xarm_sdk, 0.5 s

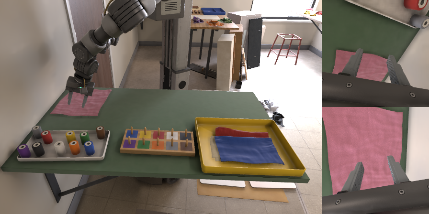R 503 35 124, 40 2 -92, 86 -35 37, 50. L 584 236 123, 31 -20 -93, 86 -35 37, 50. Base. Camera 683 1148 664, -43 -71 -55, -86 51 1
right.set_servo_cartesian([503.2, 34.7, 123.7, 158.2, -9.1, 71.7])
right.set_gripper_position(384)
left.set_servo_cartesian([583.8, 235.6, 123.1, 158.4, 3.8, 66.4])
left.set_gripper_position(389)
base.move(0.0, 0.0, 0.0)

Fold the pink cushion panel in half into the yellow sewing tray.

right.set_servo_cartesian([469.8, -30.3, 100.1, 168.4, -7.6, 62.7])
left.set_servo_cartesian([582.6, 172.6, 101.1, 168.4, 2.2, 60.3])
